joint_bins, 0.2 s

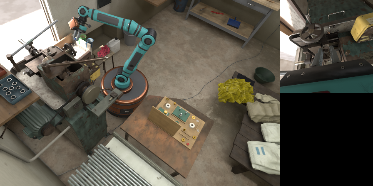R joints 64 -24 109 33 80 -66, 339 -303 1119, 59 0 -81, 0 100 0, 24. Base. Camera 1039 720 2077, -52 -25 -82, -58 80 13

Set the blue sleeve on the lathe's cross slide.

126 132 136 150 110 118 0 128 128 128
